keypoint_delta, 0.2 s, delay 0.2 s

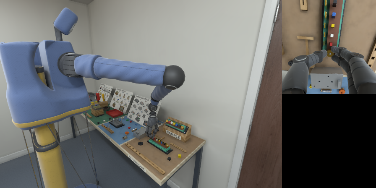R 94 658 1029, 0 100 0, -74 0 -68, 11, tips 0 -17 176, 15 15 177, -15 19 178. Base. Camera 720, 0 26 96, 100 1 0

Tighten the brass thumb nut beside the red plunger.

R499500500495501485504501514t500519492i500486495m500482493 B500500500
